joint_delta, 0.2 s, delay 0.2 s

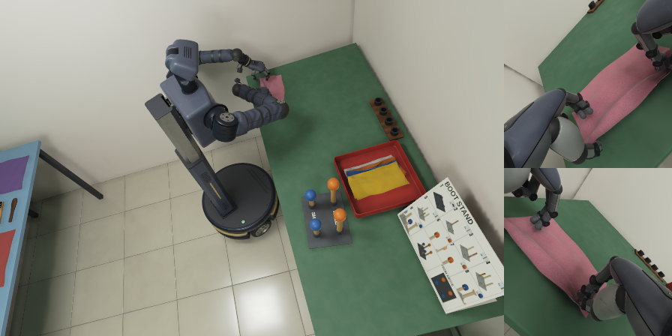R joints 62 -1 -102 99 19 -107 112, 435 84 24, 16 -7 -98, 96 -22 17, 0, tips 13 36 124, 24 45 124, 6 50 123, -10 43 56, -22 42 51. L joints 34 59 -51 107 61 -49 2, 511 236 33, 2 -1 -100, -79 62 -2, 47, tips 15 -16 124, 24 -78 125, 6 -78 125, -10 -40 66, -21 -39 60. Torso joints 695. Base. Camera -145 -1153 1489, 14 52 -84, 80 -56 -21

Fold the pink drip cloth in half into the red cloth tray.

Rt503516494i497494497m500497499r500500500l501499501 L495488495491486506503501t500501500i500500500m500500500l500500500 B500500500
